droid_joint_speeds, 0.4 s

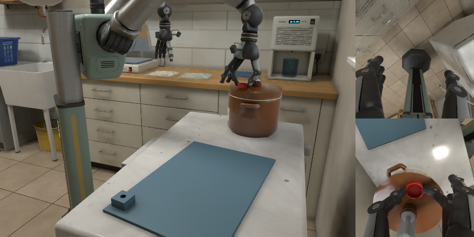R joints -25 135 7 90 -73 39 -3, 459 -539 1053, -12 -4 -99, -34 94 0, 33, tips 0 -27 145, 23 78 145, 0 24 146, -23 80 144. L joints 136 22 -107 120 -69 37 -82, 406 59 1088, 0 0 -100, 0 -100 0, 126, tips 0 76 145, 23 -74 147, 0 -74 147, -23 -74 147. Torso joints 696. Base. Camera -224 -1373 1269, 42 85 -32, 90 -44 0

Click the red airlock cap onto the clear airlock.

[-0.02, -0.01, 0.00, 0.00, 0.01, -0.01, 0.01, 0.85, 0.000, -0.036, 0.012, 0.000, 0.000, 0.000, 0.000, 0.054, 0.019, 0.000, 0.000, 0.000, 0.00, 0.00, 0.00, 0.00, 0.00, 0.00, 0.00, 0.00, 0.000, 0.000, 0.000, 0.000, 0.000, 0.000, 0.000, 0.000, 0.000, 0.000, 0.000, 0.000, 0.000, 0.000, 0.000, 0.000]
